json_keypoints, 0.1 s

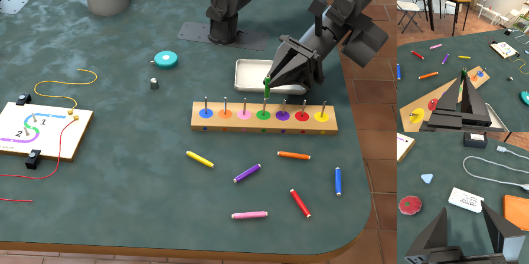R 302 -316 884, 68 16 -72, 49 -82 29, 75. L 303 438 877, 78 -48 -40, -50 -86 5, 8. Camera 950 494 1417, -67 -19 -72, -26 97 -2
{"right": {"points": [220.6, -334.7, 970.4, 278.9, -277.0, 870.8, 325.4, -355.2, 898.0]}, "left": {"points": [209.3, 495.1, 925.4, 296.0, 425.6, 877.9, 310.0, 449.6, 876.5]}}

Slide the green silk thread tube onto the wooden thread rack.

{"left": {"points": [209.4, 495.4, 923.5, 297.9, 428.9, 876.1, 308.0, 446.1, 874.9]}}
